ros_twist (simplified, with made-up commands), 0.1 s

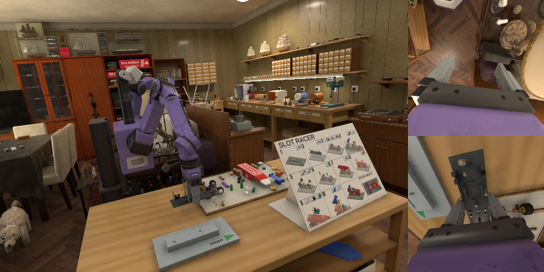R 194 -610 72, 0 1 -100, 3 100 1, 53. L 417 403 288, 0 0 -100, 0 100 0, 94. Base. Camera -36 -1340 492, 36 90 -24, 91 -39 -9

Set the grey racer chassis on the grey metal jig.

right_twist: {linear: {x: -0.137, y: -0.187, z: 0.000}, angular: {x: 0.00, y: 0.00, z: 0.00}}
right_gripper: {position: 0.042}
left_twist: {linear: {x: 0.000, y: 0.000, z: 0.000}, angular: {x: 0.00, y: 0.00, z: 0.00}}
left_gripper: {position: 0.094}
cmd_vel: {linear: {x: 0.000, y: 0.000}, angular: {z: 0.00}}
